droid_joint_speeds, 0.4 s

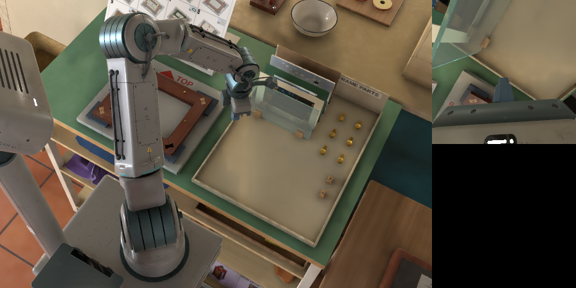R joints -44 45 -54 115 51 47 9, 516 24 83, 0 0 -100, -75 -66 0, 0. Torso joints 582. Base. Camera -280 -302 1319, 47 23 -85, 49 -87 4

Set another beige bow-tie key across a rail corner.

[0.49, 0.03, -0.13, 0.11, 0.13, 0.02, -0.14, 0.69, 0.000, 0.000, 0.000, 0.000]
